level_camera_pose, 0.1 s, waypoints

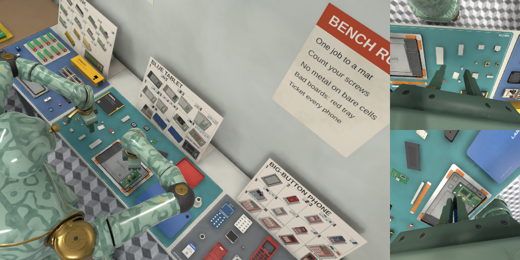R -66 1209 572, 1 100 0, 11 0 -99, 11. L -278 1197 740, 0 100 0, -59 0 81, 43. Base. Camera 1282, 13 84 53, 99 -15 0
R483802393501600500511500401011 L431799435500600500441500581043 B500500500

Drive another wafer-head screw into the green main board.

R483802393500600500558500419000
